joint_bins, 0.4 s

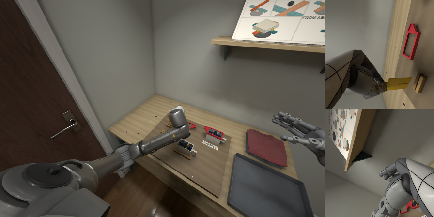R joints 6 34 17 119 -88 49 -121, 528 -240 1199, 19 98 12, 98 -18 -7, 104, tips 9 -10 133, 25 112 135, 7 113 135, -11 113 131. L joints 32 19 -37 104 -17 -86 5, 694 198 958, 35 63 -69, -91 41 -8, 0, tips 17 -43 134, 18 -57 135, 7 -47 73, -10 -44 65. Torso joints 761. Base. Camera 135 32 1472, 72 31 -62, 39 -92 0

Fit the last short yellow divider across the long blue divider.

128 128 128 127 128 128 127 255 128 128 128 128 128 128 128 128 128 128 128 128 116 158 131 189 201 154 76 0 128 128 128 128 128 128 128 128 126 128 127 126 129 128 128 128
